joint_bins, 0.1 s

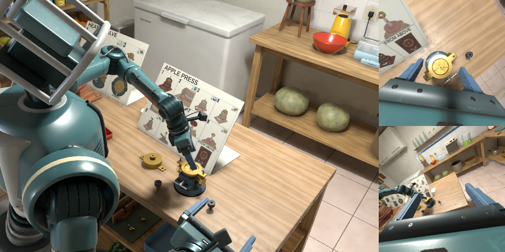R joints -10 29 62 138 -78 82 -7, 328 -343 357, 81 56 -18, 50 -82 -28, 110. L joints 85 44 -99 114 61 -65 -124, 480 126 131, 38 -15 -91, -36 -93 0, 88. Torso joints 406. Base. Camera 3 -795 949, 37 75 -55, 92 -39 8

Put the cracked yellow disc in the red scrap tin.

128 128 128 128 128 128 128 255 125 127 127 126 125 130 129 111 128 128 128 128
